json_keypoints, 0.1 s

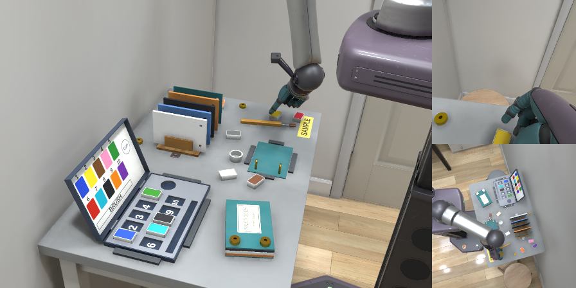R 372 -293 42, 49 -3 -87, -6 -100 0, 29, tips 15 16 125, 15 77 126, 7 44 74, -10 40 66, -21 39 60. Base. Camera 27 931 705, 34 -77 -54, -90 -43 4
{"arm": {"points": [312.4, -290.0, 146.3, 373.1, -268.5, 42.1, 370.3, -317.6, 41.9], "thumb": [15.1, 16.3, 124.8], "index": [14.9, 77.3, 125.6], "middle": [6.6, 43.7, 74.1], "ring": [-9.7, 40.2, 65.8], "little": [-21.5, 38.9, 59.5]}, "base": [0.0, 0.0, 0.000]}

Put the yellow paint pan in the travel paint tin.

{"arm": {"points": [310.4, -289.6, 139.8, 371.4, -266.1, 35.5, 367.7, -320.2, 35.3], "thumb": [15.1, 12.8, 124.7], "index": [14.9, 80.6, 125.6], "middle": [6.6, 43.8, 73.6], "ring": [-9.8, 40.2, 65.9], "little": [-21.3, 39.0, 59.6]}, "base": [-0.2, 0.2, 0.000]}
